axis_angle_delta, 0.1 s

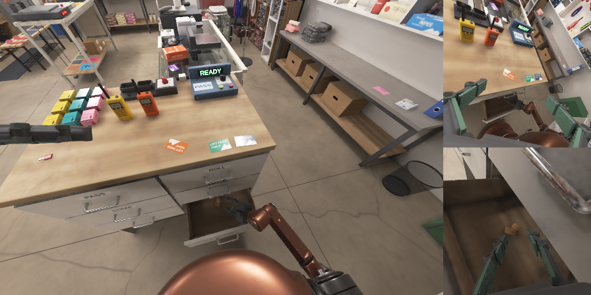R 513 -121 161, 59 39 -71, 81 -31 50, 52. L 535 227 878, 45 -60 -66, -48 -79 39, 138. Camera 268 -18 1107, 58 -14 -80, -24 -97 0

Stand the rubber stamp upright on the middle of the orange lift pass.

right position: 2.1 1.1 -3.4; rotation: 0.10 -0.45 -0.89 1.0
left position: 0.0 0.0 0.0
